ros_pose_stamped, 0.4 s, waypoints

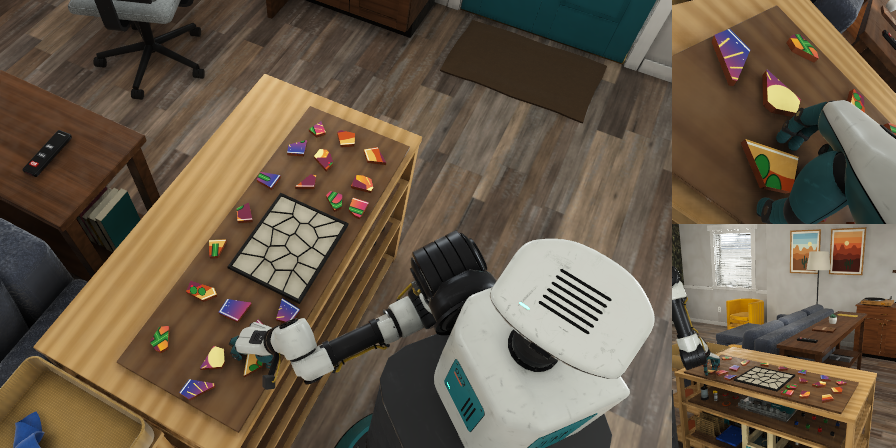R 331 -367 27, 2 -1 -100, 75 -67 2, 60, tips 15 9 124, 24 84 125, 6 84 125, -10 40 66, -22 39 60. Base. Camera 359 170 1428, -21 -50 -84, -93 37 2
pose: {position: {x: 0.3311, y: -0.3666, z: 0.0270}, orientation: {x: 0.913, y: 0.409, z: 0.004, w: 0.009}}
gripper: {position: 0.0596}
thumb: {thumb_x: 0.0150, thumb_y: 0.0093, thumb_z: 0.1244}
index: {index_x: 0.0237, index_y: 0.0837, index_z: 0.1255}
middle: {middle_x: 0.0060, middle_y: 0.0842, middle_z: 0.1249}
ring: {ring_x: -0.0103, ring_y: 0.0403, ring_z: 0.0664}
little: {little_x: -0.0217, little_y: 0.0390, little_z: 0.0601}
base: {forward: 0.0000, left: 0.0000, turn_left: 0.000}

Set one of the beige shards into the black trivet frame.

pose: {position: {x: 0.3307, y: -0.3664, z: 0.0300}, orientation: {x: 0.913, y: 0.409, z: 0.005, w: 0.010}}
gripper: {position: 0.0492}
thumb: {thumb_x: 0.0149, thumb_y: 0.0144, thumb_z: 0.1244}
index: {index_x: 0.0237, index_y: 0.0787, index_z: 0.1255}
middle: {middle_x: 0.0060, middle_y: 0.0792, middle_z: 0.1249}
ring: {ring_x: -0.0105, ring_y: 0.0399, ring_z: 0.0662}
little: {little_x: -0.0214, little_y: 0.0390, little_z: 0.0602}
base: {forward: -0.0001, left: 0.0000, turn_left: 0.000}
